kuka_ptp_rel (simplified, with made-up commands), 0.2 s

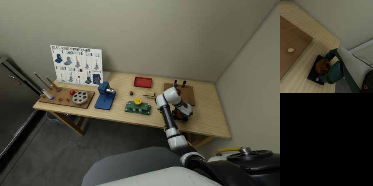R joints 9 4 85 -31 -107 107, 367 -364 849, 1 0 -100, -40 -92 0, 53, tips 15 12 124, 24 80 125, 6 80 125, -10 43 56, -22 42 51. Torso joints 448. Base. Camera 64 -18 1543, 60 -12 -79, -20 -98 0

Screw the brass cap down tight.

PTP_REL {A1 -0.32, A2 -0.03, A3 0.42, A4 -0.19, A5 0.52, A6 -1.02}
GRIP(56.9)
SET_thumb({thumb_x -1.0, thumb_y -8.8, thumb_z 0.5})
SET_index({index_x 0.2, index_y 6.4, index_z 0.4})
SET_middle({middle_x 0.0, middle_y 5.9, middle_z 0.5})
